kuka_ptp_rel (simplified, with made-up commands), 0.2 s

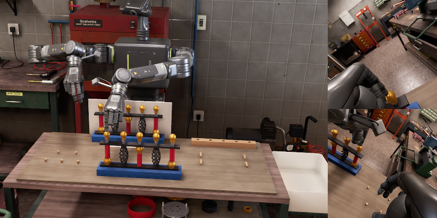R joints 98 60 -80 116 73 -77 60, 469 -220 1136, 1 14 -99, 100 0 1, 37, tips 15 20 124, 24 73 125, 6 73 125, -10 40 66, -21 39 59. L joints 97 1 -97 55 56 -58 70, 677 -59 1087, 23 -10 -97, -97 -2 -23, 0, tips 21 -44 80, 17 -50 125, 6 -44 74, -10 -40 66, -22 -39 60. Torso joints 344. Base. Camera 2193 250 1755, -93 -6 -35, -7 100 3

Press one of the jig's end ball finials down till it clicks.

R: GRIP(37.8)
L: PTP_REL {A1 0.34, A2 -0.01, A3 0.24, A4 0.02, A5 0.27, A6 -0.31, A7 -0.28}
L: SET_index({index_x -0.9, index_y 0.2, index_z -0.4})
